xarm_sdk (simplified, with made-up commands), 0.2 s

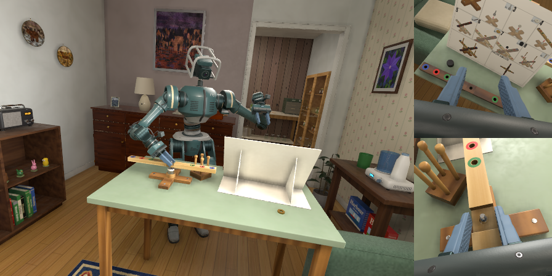R 504 -282 874, 38 67 -63, 87 -49 0, 36. L 467 269 1089, 73 -19 -65, -25 -97 0, 50. Base. Camera 1489 -486 1264, -90 36 -24, 35 93 9
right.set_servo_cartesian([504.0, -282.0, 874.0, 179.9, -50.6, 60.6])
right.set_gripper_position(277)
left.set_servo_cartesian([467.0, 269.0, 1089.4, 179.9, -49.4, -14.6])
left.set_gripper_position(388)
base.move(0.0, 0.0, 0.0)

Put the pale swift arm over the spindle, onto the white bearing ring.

right.set_servo_cartesian([504.0, -282.0, 868.0, 179.8, -50.7, 60.6])
right.set_gripper_position(0)
left.set_servo_cartesian([466.9, 269.2, 1089.5, 179.9, -49.4, -14.6])
base.move(0.0, 0.1, 0.0)
